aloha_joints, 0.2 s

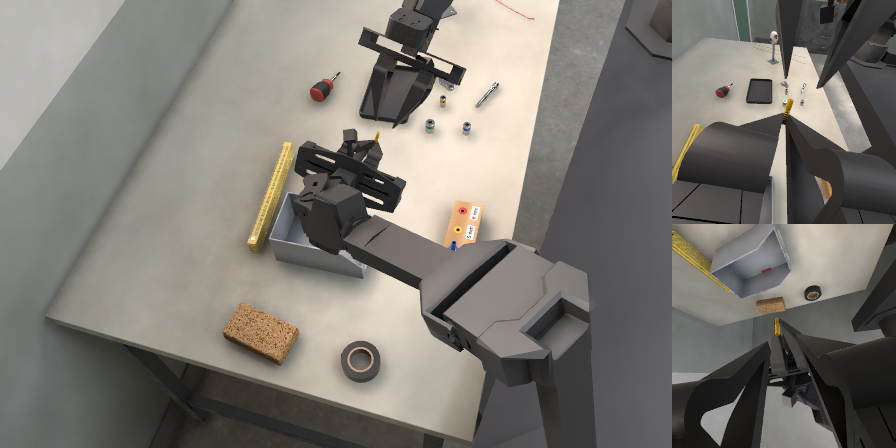R joints 50 41 48 27 52 -50, 435 90 278, 14 72 -69, -99 5 -14, 26. L joints 24 19 102 78 55 61, 446 123 239, 4 -90 -44, -99 1 -13, 4. Camera 188 636 938, 30 -45 -84, -90 -43 -10
[0.412, 0.333, 1.781, 1.360, 0.964, 1.058, 0.06, 0.874, 0.709, 0.833, 0.465, 0.906, -0.864, 0.40]

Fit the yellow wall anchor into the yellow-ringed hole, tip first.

[0.412, 0.333, 1.781, 1.360, 0.964, 1.058, 0.00, 0.872, 0.764, 0.766, 0.470, 0.934, -0.856, 0.40]
